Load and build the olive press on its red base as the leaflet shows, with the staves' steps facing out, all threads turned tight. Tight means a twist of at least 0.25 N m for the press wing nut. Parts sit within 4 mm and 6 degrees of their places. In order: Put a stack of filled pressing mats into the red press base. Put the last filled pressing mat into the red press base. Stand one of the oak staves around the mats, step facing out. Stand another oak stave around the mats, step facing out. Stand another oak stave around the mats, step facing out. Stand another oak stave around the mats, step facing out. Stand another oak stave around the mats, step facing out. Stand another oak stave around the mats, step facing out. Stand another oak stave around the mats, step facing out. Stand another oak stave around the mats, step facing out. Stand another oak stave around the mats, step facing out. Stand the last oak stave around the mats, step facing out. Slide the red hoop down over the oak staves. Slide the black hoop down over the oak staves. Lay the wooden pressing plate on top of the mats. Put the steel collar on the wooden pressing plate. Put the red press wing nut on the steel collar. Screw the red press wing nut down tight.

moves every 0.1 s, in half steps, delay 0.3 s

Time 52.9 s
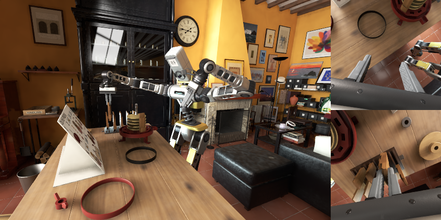C512 R398549534500600500400500493010e436512593 L527535450457588520541500591062e613514464

R591436428500558500500
R600454423500558500500
R604474418500558500500
R603492416500558500500
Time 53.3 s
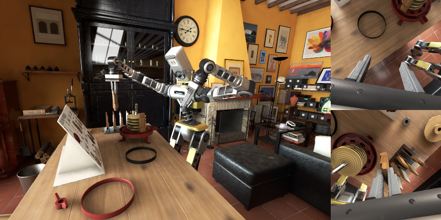C512 R415528522500600500406500535010e445500582 L527535450457588520541500591062e613514464

R602512418500558498500
R594532425500560500500
R570572444500564500500
R541606467500564500500
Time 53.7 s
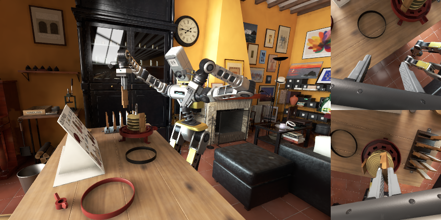C512 R437521504499600500430499571010e457495567 L527535450457588520541500591062e613514464

R515622486498558498500
R504618498498548498500
R500592502500532500500
R500560502500516500500
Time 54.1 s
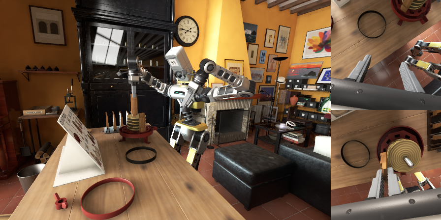C512 R453535492499600501469499595010e460501561 L528536450457588520541500591062e613514464

R498528500
R498508500
hold
hold
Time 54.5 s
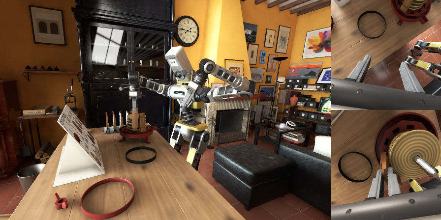C512 R454556492500600500494500600010e453510563 L527535450457588520541500591062e613514464

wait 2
R500502500
R502506502
R500510502
R500512500
R500512500
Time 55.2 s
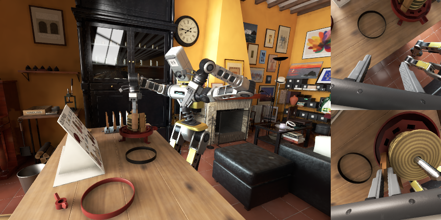C512 R454557492500600500494500600010e453510564 L527535450457588520541500591062e613514464

R500510500
R500510500
R500512500
R500512500
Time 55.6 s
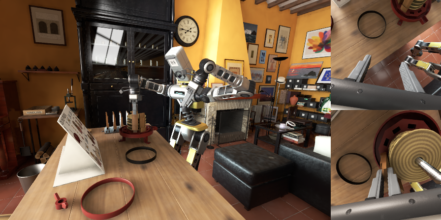C512 R454559492500600500494500600010e452511564 L527535450457588520541500591062e613514464

R500510500
R500510500
R500510502
hold
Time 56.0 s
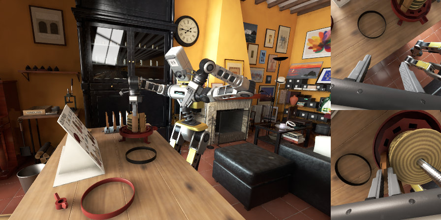C512 R454562492500600500494500600010e452512564 L527535450457588520541500591062e613514464

R500502500
hold
hold
R500502500500500500516
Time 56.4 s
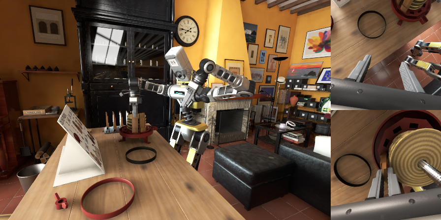C512 R454564492500600500494500600010e451513564 L527535450457588520541500591062e613514464

hold
hold
hold
R498492500
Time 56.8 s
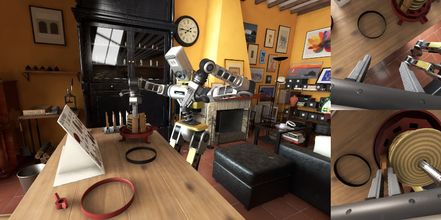C512 R454564492500600500494500600011e451513564 L527535450457588520541500591062e613514464

R498474500
R488460503500492500500
R459462513500472500503
R426476526500452500500
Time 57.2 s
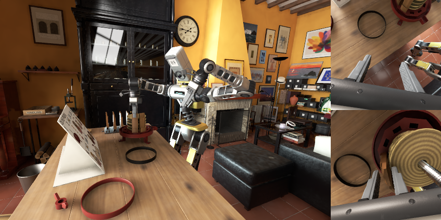C512 R454563492500600500494500600026e451513564 L527535450457588520541500591062e613514464

R403490547500434500500
R399498568500422500500
R414500592500416500500
R436500610500416500500
